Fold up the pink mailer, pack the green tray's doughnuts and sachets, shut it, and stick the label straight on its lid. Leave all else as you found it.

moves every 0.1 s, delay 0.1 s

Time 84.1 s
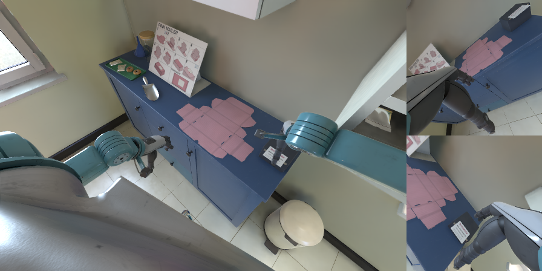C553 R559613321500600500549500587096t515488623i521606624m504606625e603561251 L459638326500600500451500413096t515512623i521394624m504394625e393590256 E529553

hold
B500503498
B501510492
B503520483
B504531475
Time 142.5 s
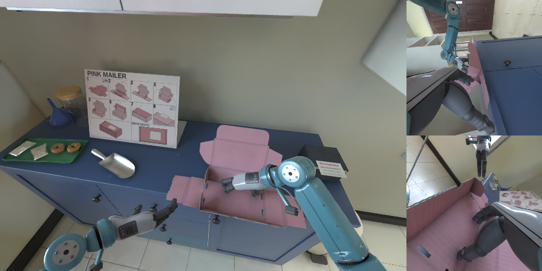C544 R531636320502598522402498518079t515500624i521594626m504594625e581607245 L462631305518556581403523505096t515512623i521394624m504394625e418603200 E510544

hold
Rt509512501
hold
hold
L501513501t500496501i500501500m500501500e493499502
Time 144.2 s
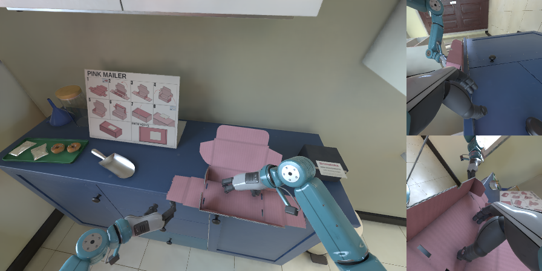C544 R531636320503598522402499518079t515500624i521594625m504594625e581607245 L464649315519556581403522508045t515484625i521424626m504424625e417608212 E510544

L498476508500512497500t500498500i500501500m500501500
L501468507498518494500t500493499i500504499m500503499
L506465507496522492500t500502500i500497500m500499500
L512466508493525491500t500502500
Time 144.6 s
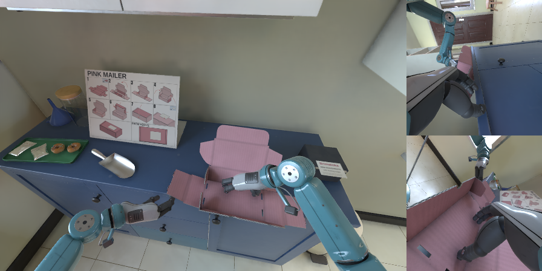C544 R531636320503598522402499518079t515500624i521594625m504594625e581607245 L466636316545556570411531532038t516479624i521427625m504426625e407608223 E510544

L518469508489527490500m500498501
L523474508483526490500m500498501
L527478508477524491500
Ri501502501 L530483509471520491500
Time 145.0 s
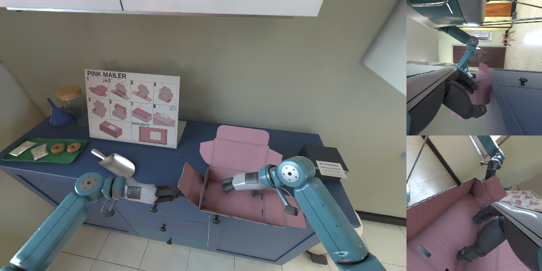C544 R531636320503598522402499518079t515500624i521594625m504594625e581607245 L476626317570560538430551550042t515481624i521425625m504425626e404607248 E510544

L533487510467515492500
L535491511466509495500m499499500
Ri501502500 L533495511468504497500
L524498506480501499500
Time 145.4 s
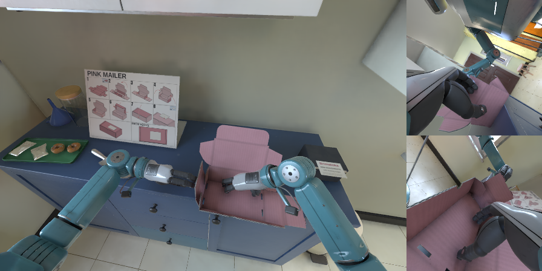C544 R531636320502598522402498518079t515500625i521594626m504594625e581607245 L490622319579562496442576529042t515481624i521425625m504424625e415606266 E510544

Ri501502499 L515500502492500500500
L507500501499500500500m500501500
L502501501
Lm501501500
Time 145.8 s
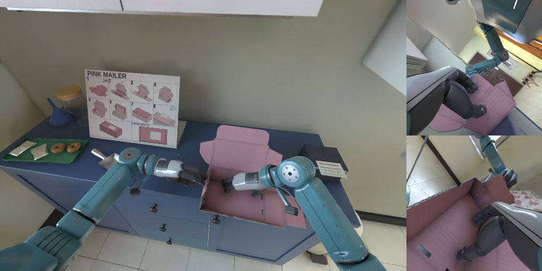C544 R531636320503598522402499518079t515500625i521594625m504594625e581607245 L494621319579561492442578524041t515481624i521426625m504425625e418607268 E510544

Li500498501
hold
hold
hold
Rt509508501i501505500m500503500 L488497503502499506500t500503500i501495500m500497500
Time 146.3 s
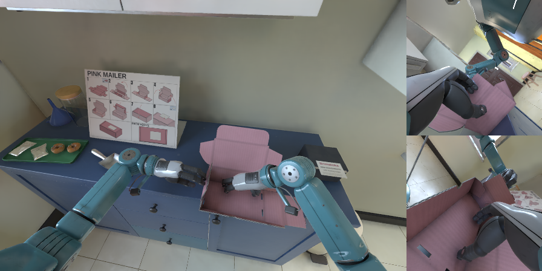C544 R531636320503598522402499518079t515500625i521594625m504594625e581607245 L493621319579561492442578524041t515481624i521425626m504425625e418607268 E510544

Rt509502501i501508500m500509500 L475493506504498513500t500509500i501489500m500491500
Rt510498500i501515497m500511500 L466492509506497519500t500514500i501482499m500486500
Rt510498500i501512496 L463494510507496521500t500516500i500481499m500483500
Rt511499500i500509496 L460496510508495524500i499490500
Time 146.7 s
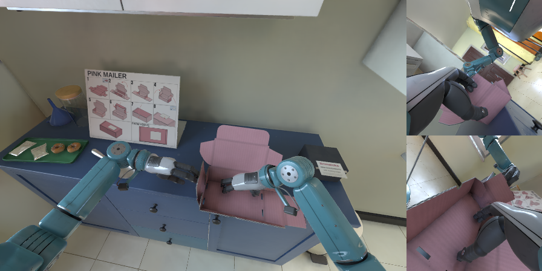C544 R530637319504598522402500518095t514497624i522608623m504605625e581607245 L480619322562579501424559527070t515494624i522407625m504411626e406601268 E510544

Rt511499500i499500500 L462495510509495526500i499498500m500494500
Rt511498500i499496502 L480484507510494528500m500499500
R504514498t512497499 L503473502509494528500
R505506497t512497499 L522475498507495522500
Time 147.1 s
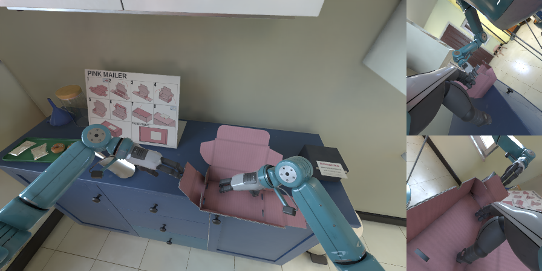C544 R530637319504598522402500518096t514496624i521608623m504606625e581607245 L469615325531594515407526526080t515500624i521406625m504405626e395591273 E510544

R505495496t512497499 L534484495505496514500
R506478493500501504500t511497498 L543493492502498507500
R508463489500503503500t502497500 L548497490
R516463485497508505500t493496500 L550500489
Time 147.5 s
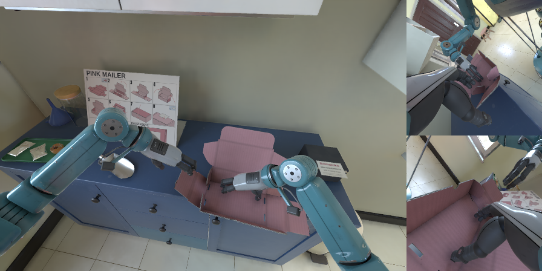C544 R532631317502598521402498519096t527491622i521606624m504606625e583606244 L483609323511597522403506522080t515501624i521405625m504405626e405591282 E510544

R523471485494513509500t491497501 L551503490
R531482485492519512500t493498500e511504475 L550510494499499501500
R536490484489523515500e510506468 L548517499498499503500
R539494484488525517500t497500500e509505465 L543525502499499503500
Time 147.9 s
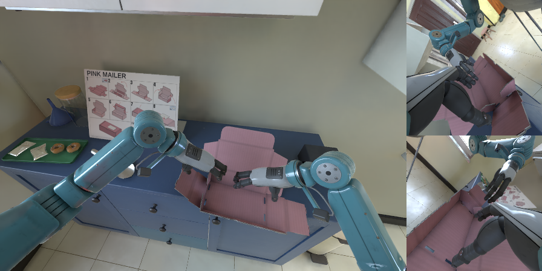C544 R542620310492599512410487541096t518488623i521606624m504606625e589607235 L504611319510597521402505522080t515501624i521405625m504405626e422595287 E510544

R539495486488525517500t497500500e507504466 L537531504499499502500
R530500490488525517500e500505471 L528539506
R522507495488525517500e493507475 L520544507500500500500
R517511498488525517500e488508478 L510540504
